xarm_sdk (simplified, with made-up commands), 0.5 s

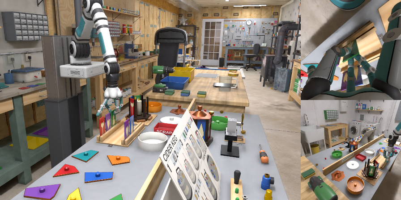R 420 -247 120, 0 0 -100, 100 1 0, 12, tips 0 -14 147, 113 -36 129, 9 12 147, -8 11 147, -113 -36 129. Base. Camera 1043 -1468 554, -30 92 -26, 95 31 1
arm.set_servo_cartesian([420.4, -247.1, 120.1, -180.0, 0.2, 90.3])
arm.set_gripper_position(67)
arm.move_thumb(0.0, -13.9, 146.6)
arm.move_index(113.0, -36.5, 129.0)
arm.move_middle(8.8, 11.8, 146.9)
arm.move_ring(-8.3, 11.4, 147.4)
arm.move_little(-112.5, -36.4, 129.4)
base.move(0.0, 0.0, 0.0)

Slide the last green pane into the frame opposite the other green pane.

arm.set_servo_cartesian([420.1, -246.6, 114.3, -180.1, 0.2, 90.3])
arm.set_gripper_position(0)
arm.move_thumb(0.0, -6.0, 146.6)
arm.move_index(112.9, -36.9, 129.1)
arm.move_middle(2.9, 3.5, 148.0)
arm.move_ring(-3.4, 4.4, 147.6)
arm.move_little(-112.6, -36.3, 129.4)
base.move(0.1, 0.0, 0.0)
